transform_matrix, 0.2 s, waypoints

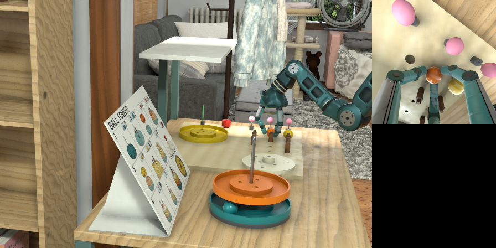R 484 -210 38, -1 0 -100, -100 -2 1, 34, tips 0 -26 152, 22 13 153, -21 12 153. Base. Camera 431 1729 585, 18 -95 -27, -98 -20 3
matrix: 0.024 -1.000 -0.006 0.484 -1.000 -0.024 -0.003 -0.210 0.003 0.006 -1.000 0.038; gripper: 0.034; thumb: 0.000 -0.026 0.152; index: 0.022 0.013 0.153; middle: -0.021 0.012 0.153
base: 0.000 0.000 0.000

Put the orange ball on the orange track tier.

matrix: 0.024 -1.000 -0.005 0.485 -1.000 -0.024 -0.003 -0.210 0.003 0.005 -1.000 0.038; gripper: 0.017; thumb: 0.000 -0.018 0.149; index: 0.013 0.008 0.148; middle: -0.010 0.006 0.148
